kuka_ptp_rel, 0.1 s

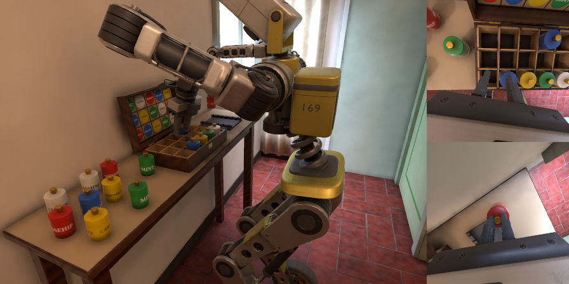R joints 114 67 -116 82 -85 81 -146, 488 -452 124, 13 -5 -99, -35 -94 0, 15. L joints 125 32 -117 133 -89 63 -94, 341 82 124, 27 -7 -96, -21 -98 2, 34. Torso joints 319. Base. Camera -134 808 436, 41 -83 -39, -90 -43 -3

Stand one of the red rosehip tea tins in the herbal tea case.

R: PTP_REL {A1 0.80, A2 0.21, A3 0.15, A4 4.61, A5 -0.45, A6 0.51, A7 4.27}
R: GRIP(0.0)
L: PTP_REL {A1 -0.63, A2 2.92, A3 -1.44, A4 -3.29, A5 2.83, A6 1.35, A7 -5.41}
